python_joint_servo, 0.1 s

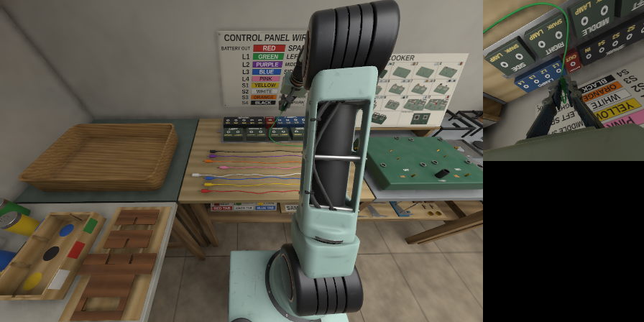R joints -3 32 -17 82 24 42 -14, 703 -74 144, 46 4 -89, 14 98 12, 12. Torso joints 292. Base. Camera -3 134 565, 65 0 -76, -1 -100 0
arm.servo_j([-0.047, 0.556, -0.297, 1.435, 0.413, 0.734, -0.250])
arm.gripper.move(0.012)
torso.move(0.292)
base.move(0.000, 0.000, 0.000)

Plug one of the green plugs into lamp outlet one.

arm.servo_j([-0.013, 0.581, -0.243, 1.486, 0.429, 0.556, -0.391])
arm.gripper.move(0.000)
